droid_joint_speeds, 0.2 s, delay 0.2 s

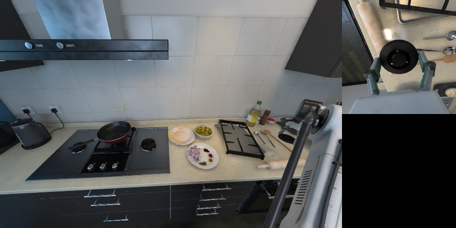R joints 47 58 106 0 90 43, 632 -638 174, 0 0 -100, 100 1 0, 94. Torso joints 428. Base. Camera 70 196 726, 86 -3 -51, -4 -100 0

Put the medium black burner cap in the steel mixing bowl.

[0.00, 0.00, 0.00, 0.00, 0.00, 0.00, 0.33, 0.000, 0.003, -0.315, 0.00]
